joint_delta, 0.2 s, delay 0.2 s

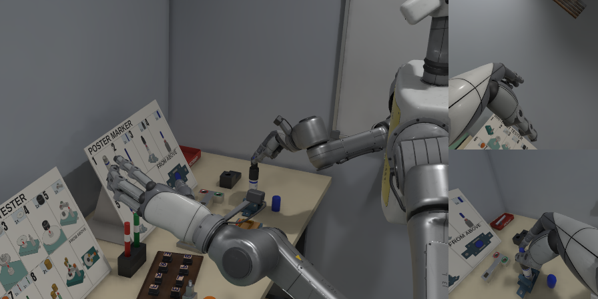R joints -10 58 -27 131 -11 -84 146, 484 -453 164, 67 9 -74, 14 -99 0, 2, tips 16 37 134, 17 62 135, 7 49 67, -11 46 60. L joints -13 56 21 132 54 -11 86, 530 415 512, 56 -83 3, -76 -53 -38, 104, tips 9 10 133, 25 -112 135, 7 -113 135, -11 -113 131. Torso joints 818. Base. Camera 189 1508 1069, 18 -90 -41, -98 -21 4

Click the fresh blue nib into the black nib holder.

R496508518530516473491515t499489500i499513500m500499508r500497507 L499500501500500500500500 B500500500
